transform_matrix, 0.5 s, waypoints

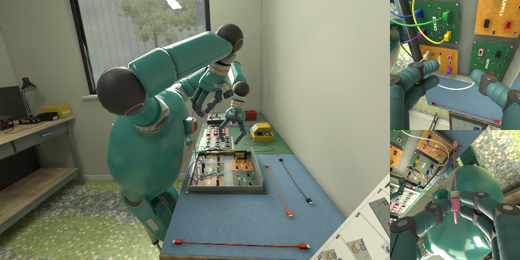R 247 -255 363, -35 41 -84, -75 -66 0, 9, tips 0 -13 145, 12 14 146, -12 14 147. L 334 -12 169, -26 -25 -93, 97 -5 -25, 42, tips 0 30 145, 12 -29 146, -12 -29 147. Base. Camera 305 -937 501, -13 95 -28, 99 11 -8
right matrix: 0.554 -0.755 -0.351 0.247 -0.634 -0.656 0.410 -0.255 -0.540 -0.005 -0.842 0.363; gripper: 0.009; thumb: 0.000 -0.013 0.145; index: 0.012 0.014 0.146; middle: -0.012 0.014 0.147
left matrix: -0.015 0.966 -0.257 0.334 0.967 -0.052 -0.251 -0.012 -0.256 -0.252 -0.933 0.169; gripper: 0.042; thumb: 0.000 0.030 0.145; index: 0.012 -0.029 0.146; middle: -0.012 -0.029 0.147
base: 0.000 0.000 0.000

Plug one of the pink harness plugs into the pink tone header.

right matrix: 0.403 -0.897 -0.182 0.294 -0.815 -0.443 0.375 -0.196 -0.417 -0.003 -0.909 0.467; gripper: 0.000; thumb: 0.000 -0.002 0.140; index: 0.012 0.005 0.143; middle: -0.012 0.004 0.143
left matrix: -0.310 0.944 -0.109 0.363 0.909 0.261 -0.326 0.014 -0.279 -0.200 -0.939 0.189; gripper: 0.041; thumb: 0.000 0.029 0.145; index: 0.012 -0.028 0.146; middle: -0.012 -0.028 0.147
